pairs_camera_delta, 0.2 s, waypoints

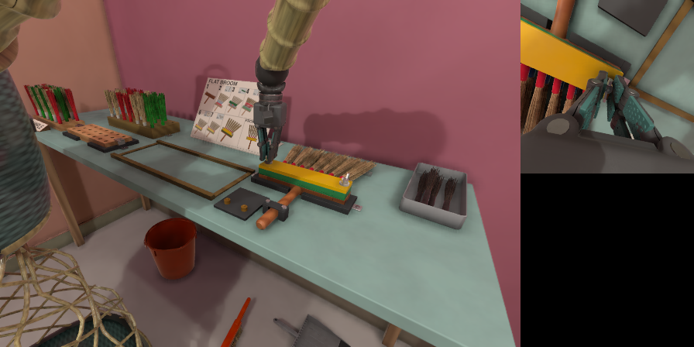R 25 -60 717, -2 89 45, -92 -19 35, 12. Base. Camera 355, 2 -89 -45

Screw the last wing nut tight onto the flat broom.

position x=+0 y=+1 z=+0 rotation rx=+0.0 ry=+0.8 rz=+0.5 grip=-11 | base forward=+0 left=+0 turn_left=+0.0
